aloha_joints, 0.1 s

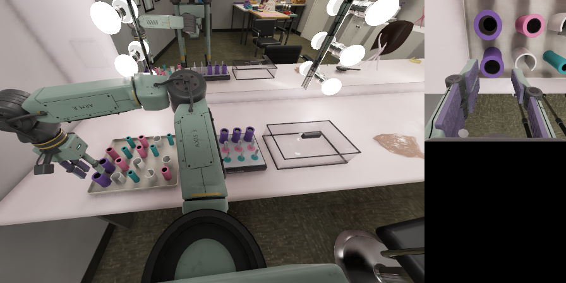R joints 2 108 -85 104 -72 91 -77, 519 380 107, 0 -1 -100, 0 -100 1, 44. Torso joints 567. Base. Head -6 49. Camera 234 -7 534, 66 -7 -75, -10 -100 0
[0.034, 1.876, -1.477, 1.822, -1.252, 1.591, -1.339, 0.37, 0.567, 0.000, 0.000, 0.000, -0.099, 0.851]

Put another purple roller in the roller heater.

[0.028, 1.867, -1.488, 1.826, -1.267, 1.576, -1.333, 0.37, 0.568, 0.000, 0.000, 0.000, -0.099, 0.851]
